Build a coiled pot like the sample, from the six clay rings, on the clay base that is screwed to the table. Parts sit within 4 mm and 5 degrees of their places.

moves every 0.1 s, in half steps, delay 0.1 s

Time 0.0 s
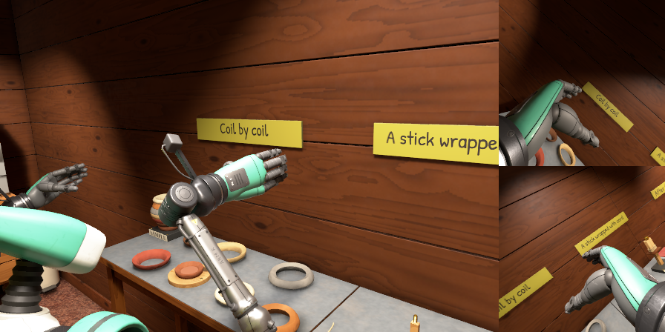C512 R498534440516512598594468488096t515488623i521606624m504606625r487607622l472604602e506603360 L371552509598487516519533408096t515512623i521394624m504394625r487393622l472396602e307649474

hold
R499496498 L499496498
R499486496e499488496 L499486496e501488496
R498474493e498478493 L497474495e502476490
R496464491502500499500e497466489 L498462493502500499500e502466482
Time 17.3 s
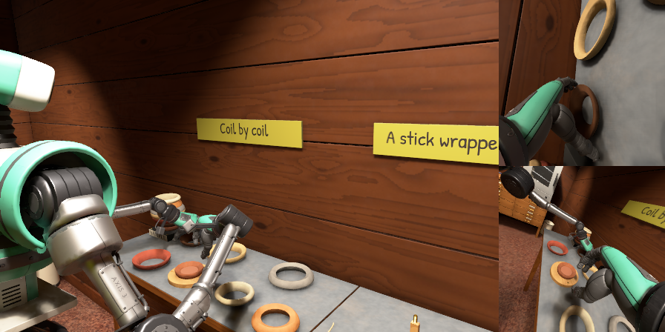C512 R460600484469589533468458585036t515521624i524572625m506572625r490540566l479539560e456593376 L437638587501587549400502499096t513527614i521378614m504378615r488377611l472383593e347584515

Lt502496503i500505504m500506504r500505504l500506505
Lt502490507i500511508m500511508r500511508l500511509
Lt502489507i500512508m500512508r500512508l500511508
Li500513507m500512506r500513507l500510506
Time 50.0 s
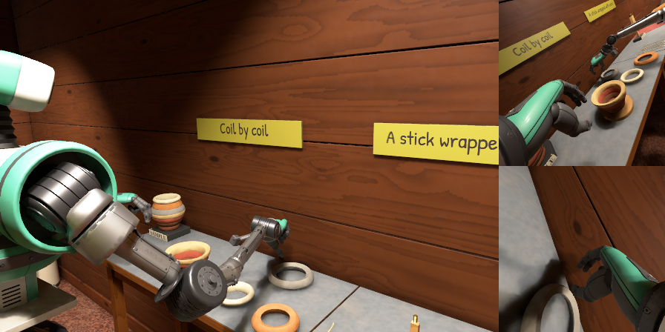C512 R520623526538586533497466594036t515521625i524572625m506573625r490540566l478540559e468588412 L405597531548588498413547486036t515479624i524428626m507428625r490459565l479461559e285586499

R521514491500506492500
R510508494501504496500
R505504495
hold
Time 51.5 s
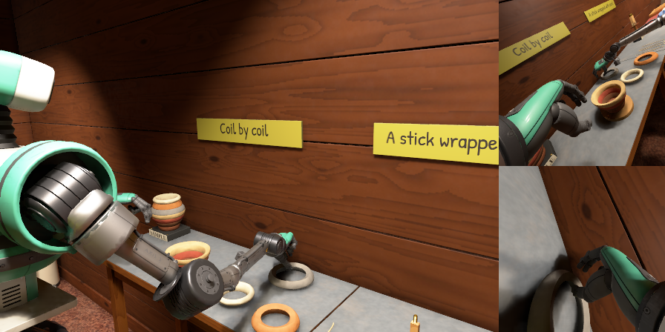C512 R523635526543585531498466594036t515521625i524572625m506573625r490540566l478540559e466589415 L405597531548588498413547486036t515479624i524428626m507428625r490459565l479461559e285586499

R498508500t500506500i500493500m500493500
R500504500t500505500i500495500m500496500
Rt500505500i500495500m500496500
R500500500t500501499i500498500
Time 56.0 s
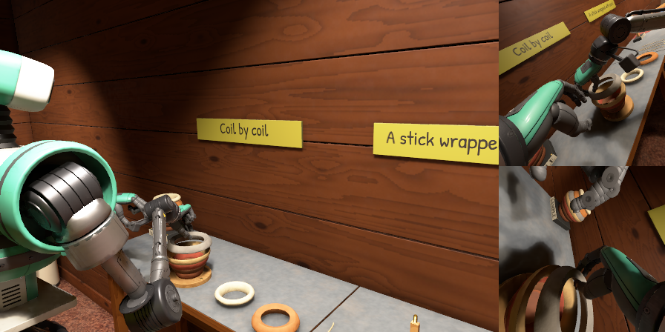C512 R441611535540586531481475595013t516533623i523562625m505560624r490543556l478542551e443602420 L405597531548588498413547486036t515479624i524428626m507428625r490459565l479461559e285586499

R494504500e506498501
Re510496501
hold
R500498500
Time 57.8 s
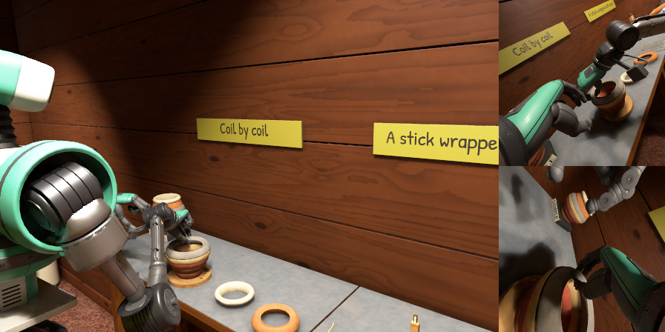C512 R440614535540585534481472594014t515533623i524562624m506560624r490543556l478542551e443603417 L405597531548588498413547486036t515479624i524428626m507428625r490459565l479461559e285586499

Rt500499500i500501500m500501500
R500498498t500498500i499502500m500502500
Rt500498500i500502500m500503500
Rt500493500i500506500m500506501r500499501l500499501
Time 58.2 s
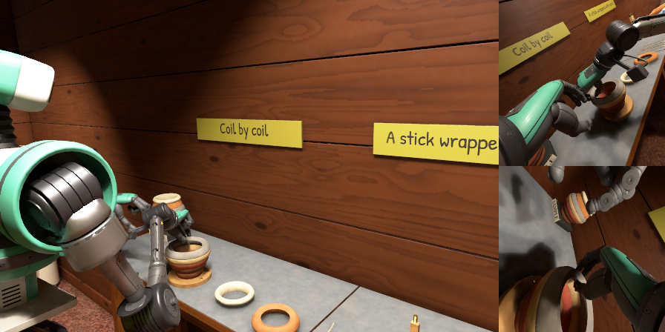C512 R440614535540585534481472594018t515531624i523565625m506562624r490543556l478542551e443603417 L405597531548588498413547486036t515479624i524428626m507428625r490459565l479461559e285586499

Rt500491500i500508500m500508501r500499502l501498503
Rm500507501r500498506l500498505
Ri500503501m501505501r500499504l500499503
Rt500499501r500499503l500500502
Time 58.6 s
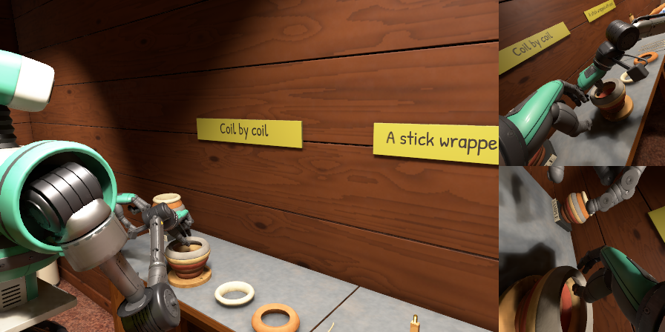C512 R440614534540585533481472594033t515523624i523572625m506569625r490541558l479540554e443603417 L405597531548588498413547486036t515479624i524428626m507428625r490459565l479461559e285586499

Rr500500502l500500502
Rm500501500
Rr500500502
Rr500500502l501500502
R500496500r500500502
R500486498r500500502
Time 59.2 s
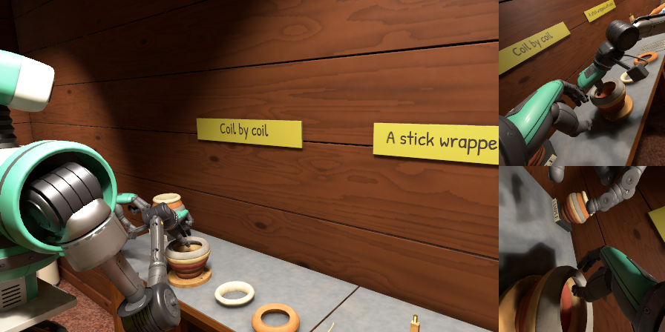C512 R440614534540585533481472594036t515522625i524572626m506572625r490541564l479539558e443603417 L405597531548588498413547486036t515479624i524428626m507428625r490459565l479461559e285586499

R503472497r500500502l500500501
R508454492500502500500
R520444486500504500500
R552458482502508500500
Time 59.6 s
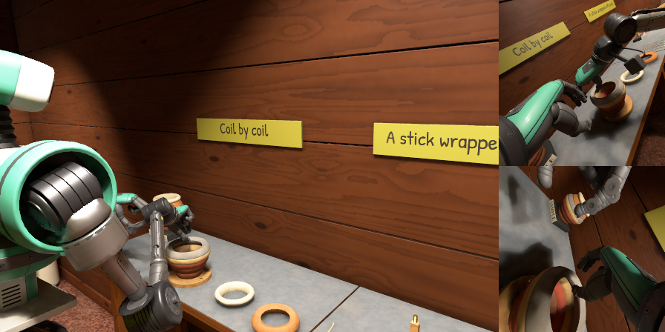C512 R441609534540585533481472594036t515522625i524572626m506572625r490541566l479539559e444602418 L405597531548588498413547486036t515479624i524428626m507428625r490459565l479461559e285586499

R585482480502512500500
R599502469502516500500
R597508459502518500500
R592512447502518500500
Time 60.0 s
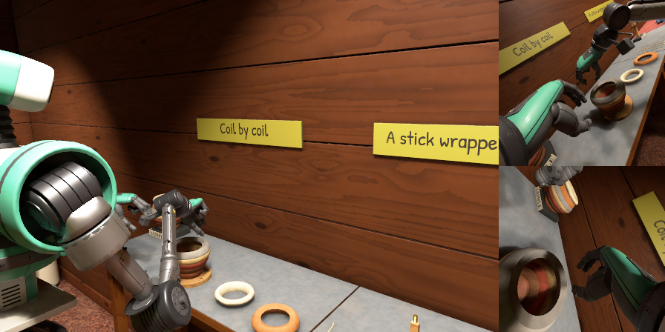C512 R458604527543585530491471595036t515522625i524572626m506572625r490541566l479539559e451600411 L405598531548588498413547486036t515479624i524428626m507428625r490459565l479461559e285586499

R589512442502516500500
R586514437502516500500
R583514434502518500500
R579514431502518500500
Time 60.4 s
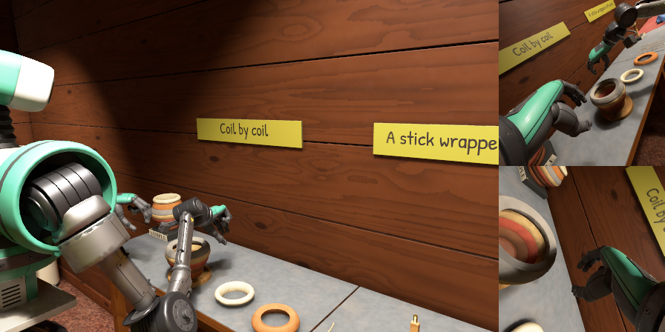C512 R477607514546585526503469595036t515522625i524572626m506572625r490541566l479539559e455599397 L405597531548588498413547486036t515479624i524428626m507428625r490459565l479461559e285586499

R578516429502518500500
R574520426502516500500
R571524423500516500500
R567526422500516500500
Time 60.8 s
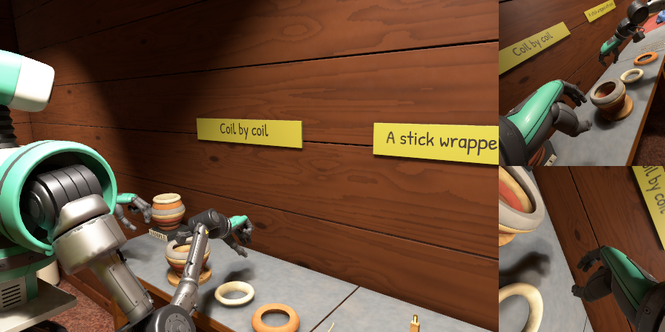C512 R491610501548585523513468594036t515522625i524572626m506572625r490541566l479539559e456597386 L405597531548588498413547486036t515479624i524428626m507428625r490459565l479461559e285586499

R562530419502516500500
R555536415502516500500
R548538415500514500500
R538538423500512500500
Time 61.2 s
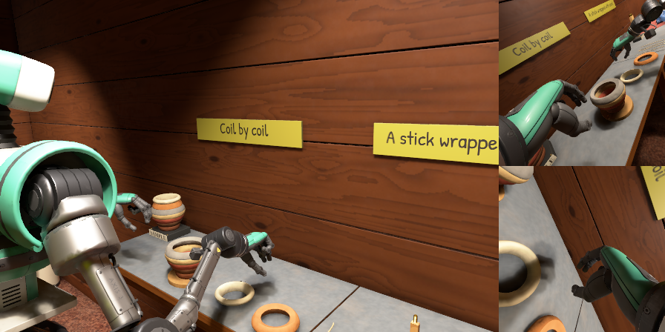C512 R505617480550585518525467591036t515522625i524572626m506572625r490541566l479539559e451592368 L405597531548588498413547486036t515479624i524428626m507428625r490459565l479461559e285586499

R527536433500510500500
R516528453
R509518471500504500500
R504510484
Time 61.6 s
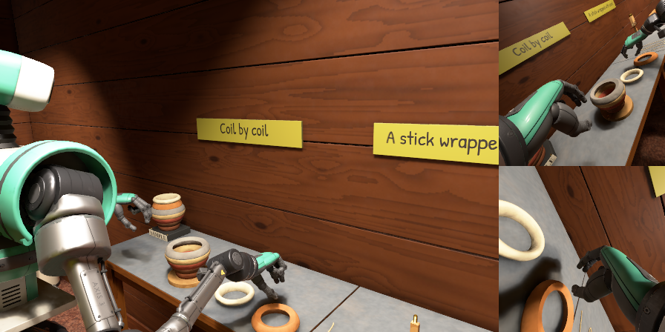C512 R510623468551585515530466589036t515522625i524572626m506572625r490541566l479539559e447590361 L405597531548588498413547486036t515479624i524428626m507428625r490459565l479461559e285586499

R502506492
hold
R500500498
hold
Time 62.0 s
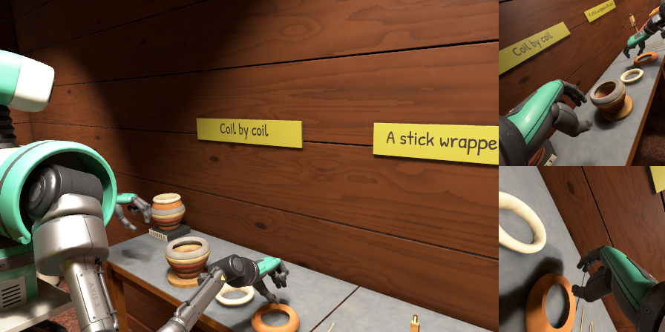C512 R510625466551585515531466589036t515522625i524572626m506572625r490541566l479539559e446590360 L405597531548588498413547486036t515479624i524428626m507428625r490459565l479461559e285586499

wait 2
R500510502
R501522504
R503536505
R504542507
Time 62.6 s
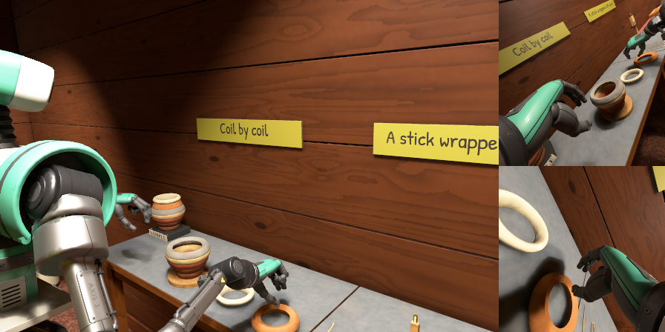C512 R511628467551585515531466589036t515522625i524572626m506572625r490541566l479539559e445592361 L405597531548588498413547486036t515479624i524428626m507428625r490459565l479461559e285586499

R502540507
R502528507t500504500i500496500m500497500
R501516502t500505500i500495500m500495500
R500508500t500506500i500493500
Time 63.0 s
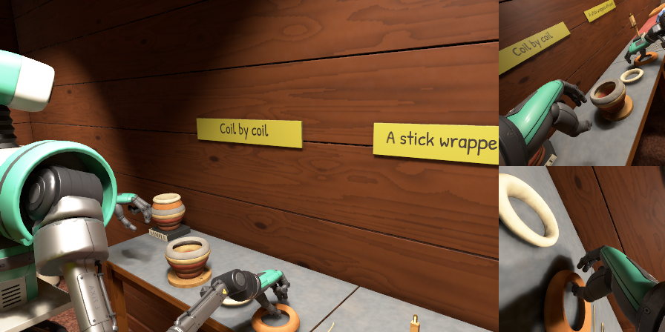C512 R511635468551585515531466589032t515523625i524570626m506571625r490541566l479539559e443594364 L405597531548588498413547486036t515479624i524428626m507428625r490459565l479461559e285586499

R499504498498500500500t500506500i500493500m500495500
R500502500t500501500m500495500
R500502500m500495500
Rt501506498i500497499m500499499
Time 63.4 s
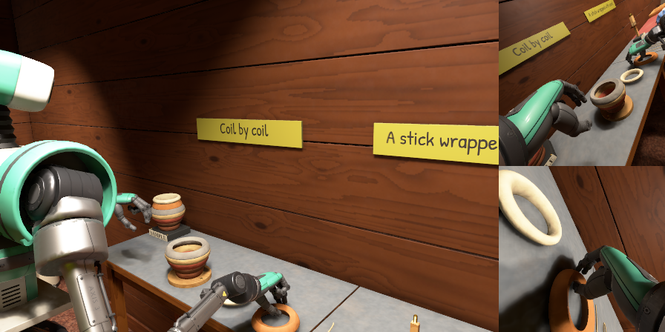C512 R511636468551585514530467589021t515527625i524563626m506565625r490541566l479539559e443594364 L405597531548588498413547486036t515479624i524428626m507428625r490459565l479461559e285586499

Rt501514496i499494498m500497498r500500497l500500498
Rt502522492i499490496m500494496l501500497
Rt503525491i498488495m499491496
Ri498486495r500500497l501501497
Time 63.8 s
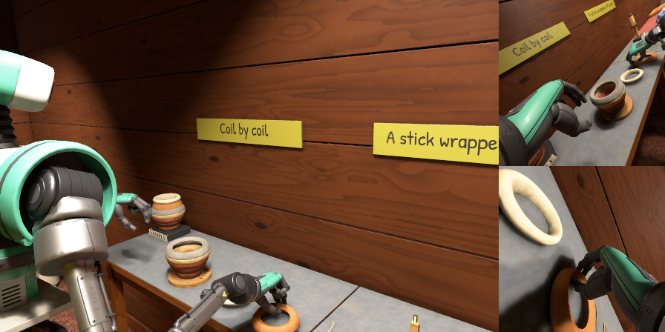C512 R511637468551585514530467589015t515532623i524562625m506562623r490541563l479539557e443594364 L405597531548588498413547486036t515479624i524428626m507428625r490459565l479461559e285586499

R500496500t503524491i497485495m499492497
R500490500r500500497l500500498
R500482500r500500497l500500498
R500474500
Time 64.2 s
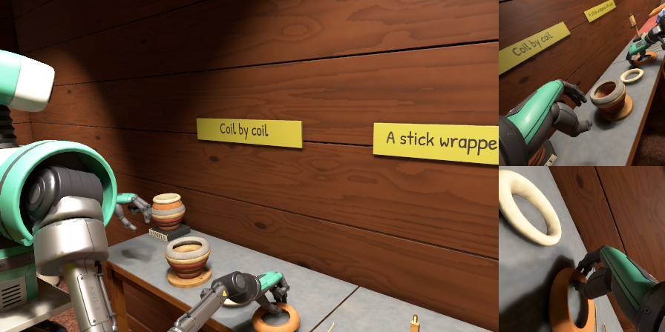C512 R511635468551585514530467589014t515532624i523562625m505560623r491540560l479540554e444594364 L405597531548588498413547486036t515479624i524428626m507428625r490459565l479461559e285586499

R498466500t502526489i498484494m500492497r499501497l500501498
R498470500t502528488i498483494l500501498
R498478500
R500488500r500501499l500501499
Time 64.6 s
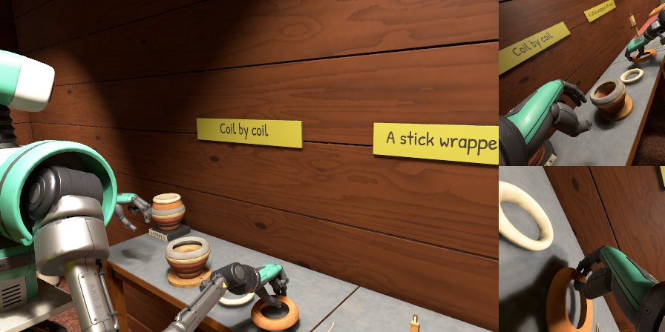C512 R511630468551585514530467589014t516532624i523562625m505560623r490541557l478541552e445592363 L405597531548588498413547486036t515479624i524428626m507428625r490459565l479461559e285586499

R500492500
hold
Rt501527489r500501499
hold
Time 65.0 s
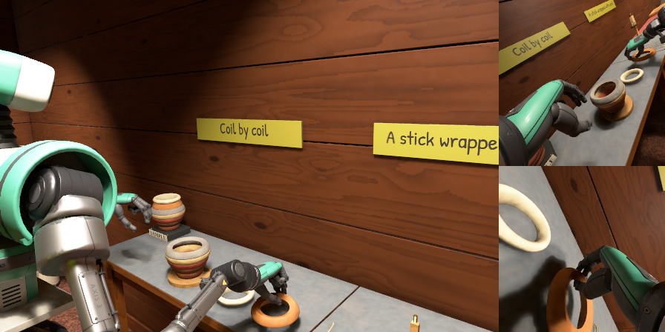C512 R511629468551585514530467589014t515532624i523562625m505560623r490542556l478542551e445592362 L405597531548588498413547486036t515479624i524428626m507428625r490459565l479461559e285586499

hold
hold
R494492509
R486486521498498500500
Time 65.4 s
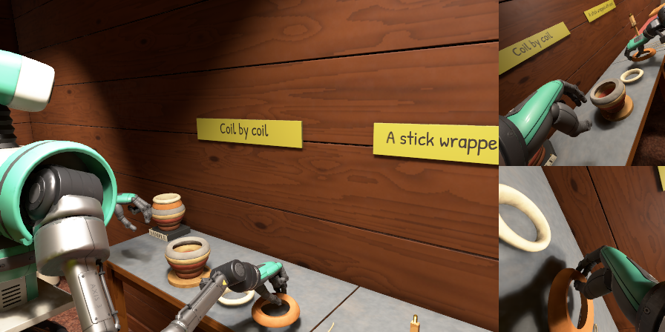C512 R511629468551585514530467589014t515532624i523561625m505560623r490543556l478542551e445592363 L405597531548588498413547486036t515479624i524428626m507428625r490459565l479461559e285586499

R474476537498494500500
R465468549498494501500
R455458563498492501500
R448454574496490501500
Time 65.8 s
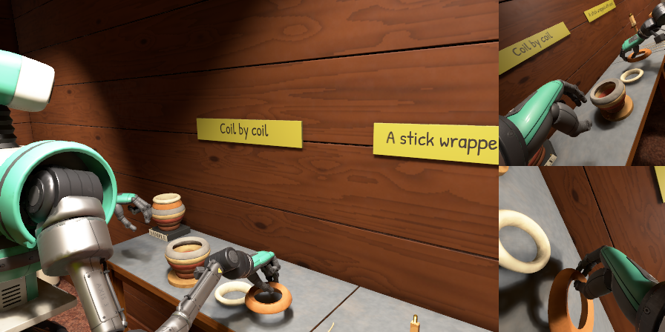C512 R504622479550585515527468591014t515532624i523561625m505560623r490543556l478542551e448595369 L405597531548588498413547486036t515479624i524428626m507428625r490459565l479461559e285586499

R443452578496490501500
R439452579498490501500
R435454578498490501500
R433456576498490501500
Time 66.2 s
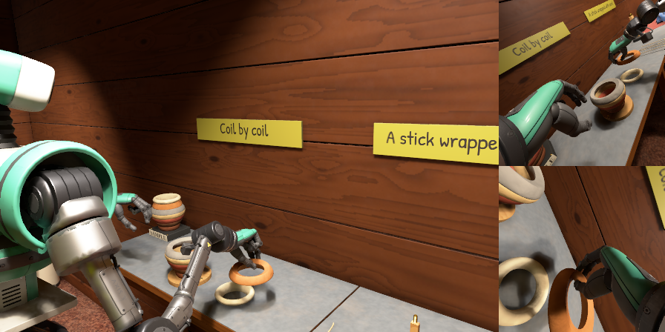C512 R494614493549586517521470593014t515532624i523561625m505560623r490543556l478542551e451598380 L405597531548588498413547486036t515479624i524428626m507428625r490459565l479461559e285586499

R431458575498488501500
R427462574498488501500
R422466571498488501500
R415470565498488501500
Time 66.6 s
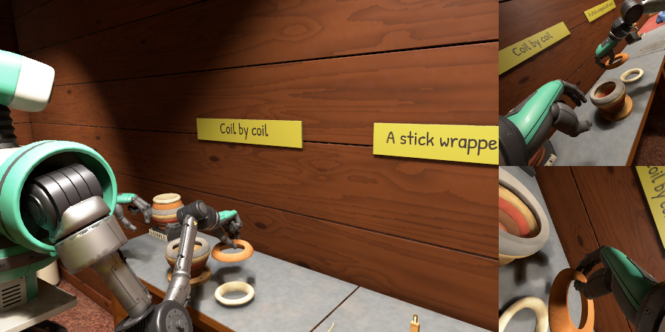C512 R477605512546587519513472595014t515532624i523561625m505560623r490543556l478542551e452601402 L405597531548588498413547486036t515479624i524428626m507428625r490459565l479461559e285586499

R409478559498488501500
R404486554500486500500
R403494550500486500500
R406500546500488500500
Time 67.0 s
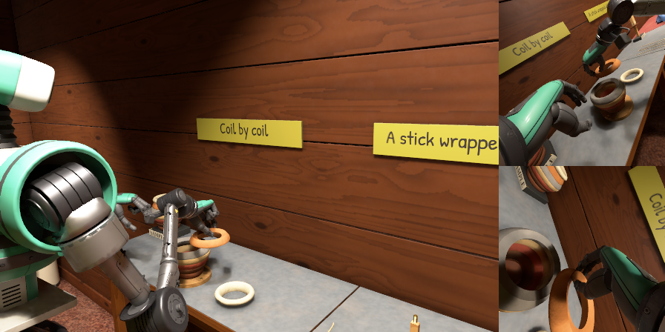C512 R458603524544587523504473596014t514532624i523561625m505560623r490543556l478542551e446602415 L405597531548588498413547486036t515479624i524428626m507428625r490459565l479461559e285586499

R417506541500490502500e482498539
R433514535500492502500e503490530
R459518523e508492517
R478516513500498500500
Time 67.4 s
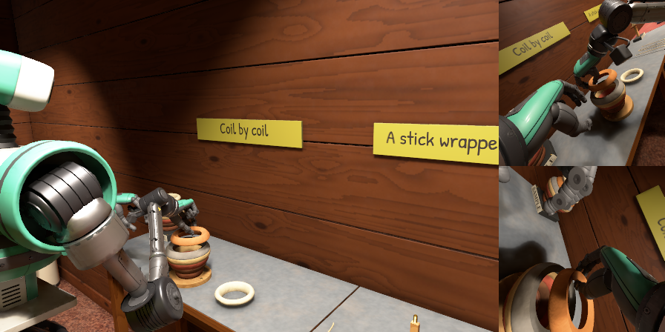C512 R444605532542587525499473596014t514532624i523561625m505560623r490543556l478542551e445601422 L405597531548588498413547486036t515479624i524428626m507428625r490459565l479461559e285586499

R490510506
R495504503t501527489i498483493
hold
hold
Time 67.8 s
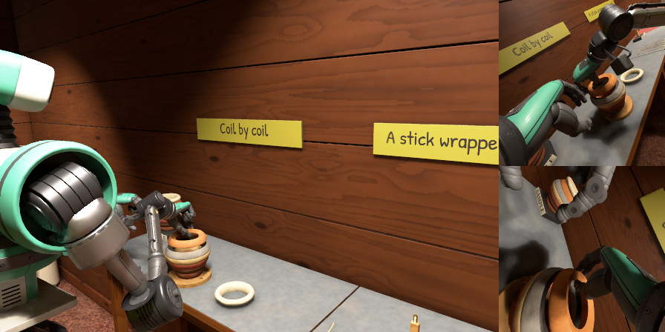C512 R442607533542587525498473596014t514532624i524561625m505560623r490543556l478542551e444601422 L405597531548588498413547486036t515479624i524428626m507428625r490459565l479461559e285586499

hold
hold
hold
R497500497502500500500
R495502497504500501500
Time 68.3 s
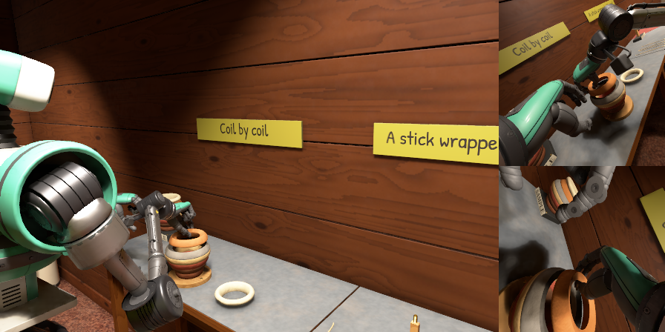C512 R442607533542587526498472596014t513532624i524561625m505560623r490543556l478542551e444601421 L405597531548588498413547486036t515479624i524428626m507428625r490459565l479461559e285586499

R495504497505500503500
R495506497505500503500
R497510497
R498508500
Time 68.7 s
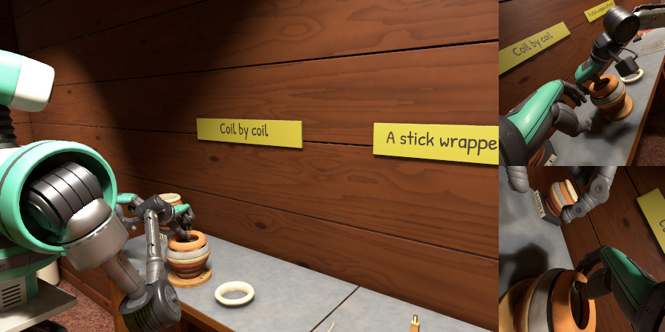C512 R441609533541587529499469595014t513532624i524561625m505560623r490543556l478542551e443602419 L405597531548588498413547486036t515479624i524428626m507428625r490459565l479461559e285586499

R500504500
hold
Rt504528489
hold
R500500500500500500500t503521492i498488495m500494497
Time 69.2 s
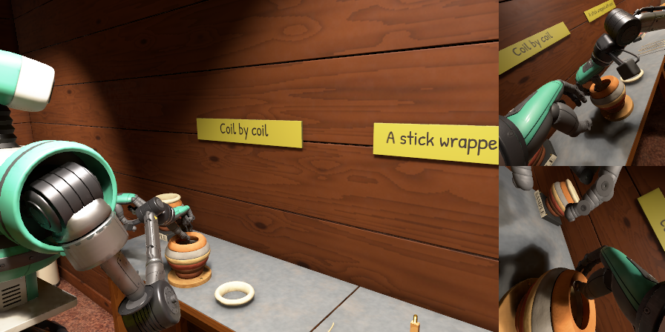C512 R441610533541587529499469595014t513532624i524561625m505560623r490543556l478542551e443602419 L405597531548588498413547486036t515479624i524428626m507428625r490459565l479461559e285586499

Rt501507498i499496499m500498499
Rt500499500i500501500m500501500
Rt500499500i500501500m500501500
Rt500499500i500502500m500502500
Rt500498500i500502500m500503500
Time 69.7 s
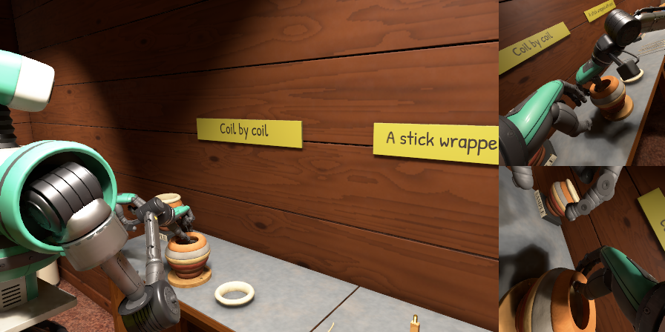C512 R441610533541587529499469595018t513529624i524563625m505562623r490543556l478542551e443602419 L405597531548588498413547486036t515479624i524428626m507428625r490459565l479461559e285586499

Rt500494500i500506500m500506501r500499501l500499501
Rt501491500i500508500m500509501r500497503l500500503
Rt501493500i500507500r500498506l501498505
Rm501504501l500499503
Rt501499500i500502500r500500503l501497504
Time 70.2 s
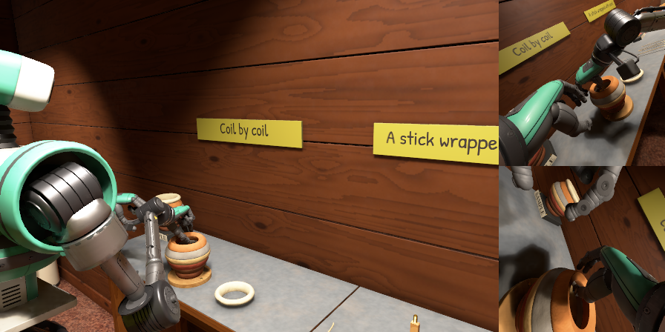C512 R441610533541587529499469595035t514521624i524571625m506571624r490540560l478540555e443602419 L405597531548588498413547486036t515479624i524428626m507428625r490459565l479461559e285586499

Rr500500502
Rm500501500r500500502l501499503
Rr500500502
Rr500500502
Rr500500502l500501501
Rr500500502
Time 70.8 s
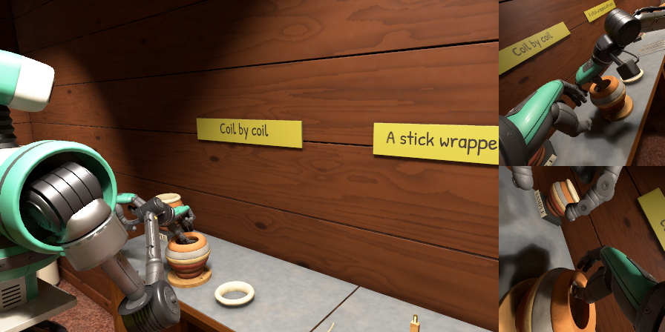C512 R441610533541587529499469595037t515521624i524572625m506573625r490540565l479539559e443602419 L405597531548588498413547486036t515479624i524428626m507428625r490459565l479461559e285586499

R500498498
R499486498
R500472494t500497500i500504500m500503500
R503454488
R512444478498498500500
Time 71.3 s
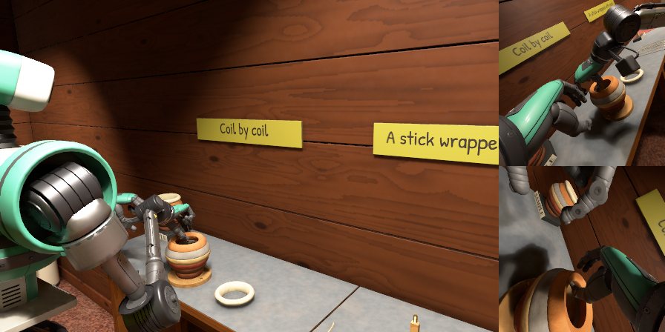C512 R441607532541587529499469595038t515520624i524573625m506573625r490540566l479539559e443602419 L405597531548588498413547486036t515479624i524428626m507428625r490459565l479461559e285586499

R534458457492496498500t500493500i500506500m500507500
R556482436488494497500t501497500i500502500m500503500
R566504426484492496500t501493500i500507500m500507500
R569514423484490496500t500498500i500502500m500501500
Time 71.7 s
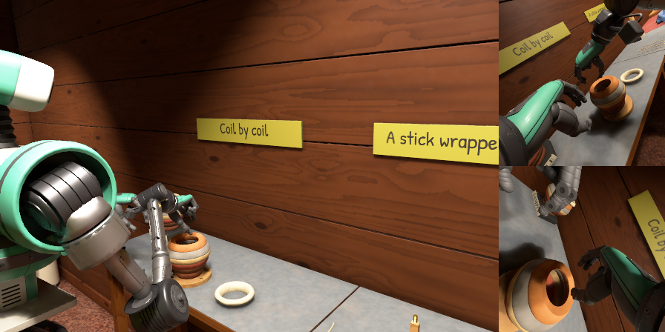C512 R449599522541588526495474596050t515515624i524579625m506579625r490540566l479539559e452600412 L405597531548588498413547486036t515479624i524428626m507428625r490459565l479461559e285586499

R569522423484490496500t500493500i500507500m500507500
R569526425484492496500t500489500i500510500m500510500
R566536428484492496500t500484500i500515500m500516500
R562546433484492496500t500486500i500513500m500513500
